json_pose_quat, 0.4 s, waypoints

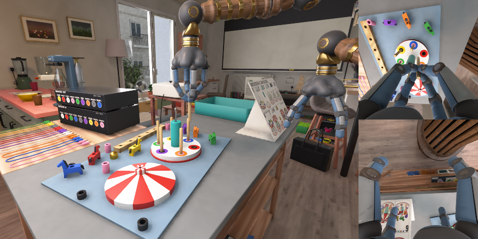R 407 10 130, 0 0 -100, 0 100 0, 195, tips 0 -110 179, 109 0 179, 0 109 179, -109 0 179. L 454 487 227, 1 0 -100, 14 -99 0, 5, tips 0 13 178, 12 0 178, 0 -12 178, -13 0 178. Base. Camera -259 548 346, 96 -3 -28, -3 -100 0
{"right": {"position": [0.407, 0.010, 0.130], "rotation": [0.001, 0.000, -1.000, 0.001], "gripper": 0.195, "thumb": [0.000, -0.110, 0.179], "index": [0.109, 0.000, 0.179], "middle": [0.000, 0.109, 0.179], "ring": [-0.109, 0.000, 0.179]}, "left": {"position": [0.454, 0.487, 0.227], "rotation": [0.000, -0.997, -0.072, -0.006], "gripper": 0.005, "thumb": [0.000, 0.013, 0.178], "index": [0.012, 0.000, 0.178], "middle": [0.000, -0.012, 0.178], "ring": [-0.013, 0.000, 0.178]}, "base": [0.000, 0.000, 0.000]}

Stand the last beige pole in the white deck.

{"right": {"rotation": [0.000, 0.000, -1.000, 0.001]}, "left": {"position": [0.424, 0.471, 0.150], "rotation": [-0.003, -0.996, -0.092, 0.001], "gripper": 0.000, "thumb": [0.000, -0.009, 0.163], "index": [-0.021, 0.000, 0.154], "middle": [0.000, 0.020, 0.154], "ring": [0.019, 0.000, 0.154]}}
